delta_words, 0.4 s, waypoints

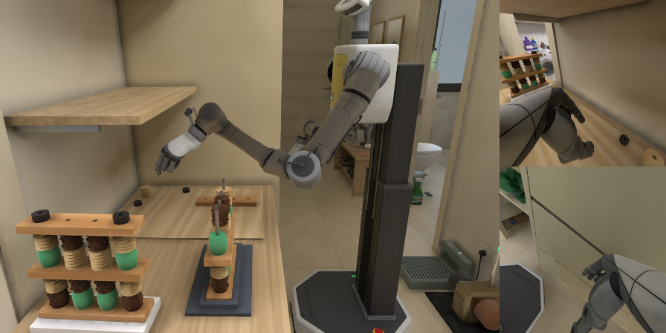R 249 558 1603, 38 93 0, -93 38 0, 104, tips 9 -10 133, 25 112 135, 7 113 135, -11 113 131. L -282 351 1054, -45 84 30, 52 -3 85, 23, tips 14 -23 134, 16 -78 135, 7 -47 80, -11 -44 71. Base. Camera 1400, 0 31 95, 100 1 0

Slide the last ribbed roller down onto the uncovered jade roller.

R right 0i500500500m500500500r500500500 L left 95 down 70 away 117 cw 7 close 1t500500500i500500500m500500500r500500499 B500500500
